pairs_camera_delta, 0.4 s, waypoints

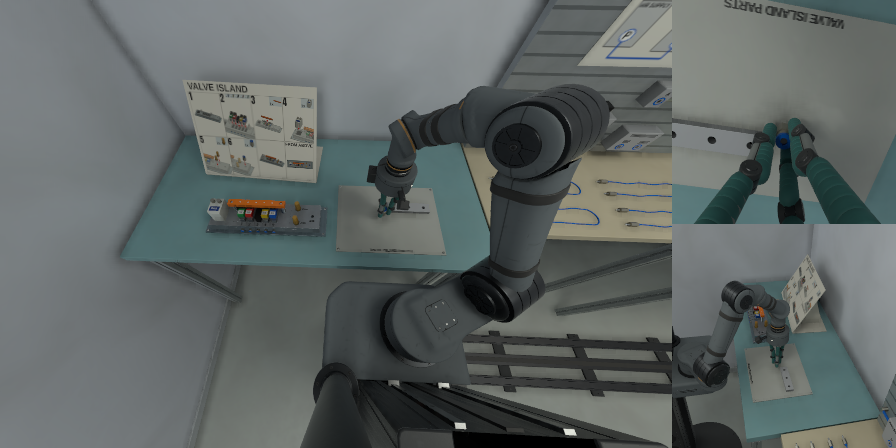R 155 -43 732, 0 49 87, -65 66 -37, 18. Base. Camera 645, 0 -49 -87

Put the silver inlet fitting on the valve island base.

position x=-50 y=-20 z=-35 rotation rx=+6.6 ry=-14.6 rz=-26.7 grip=-9 | base forward=+0 left=+0 turn_left=+0.0
